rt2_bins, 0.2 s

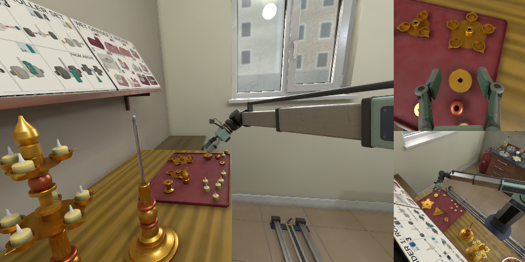R 596 -776 69, 70 26 -67, 35 -94 0, 62. Camera 474 121 403, 19 -95 -25, -98 -18 -6

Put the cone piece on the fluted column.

0 128 128 121 128 128 128 90
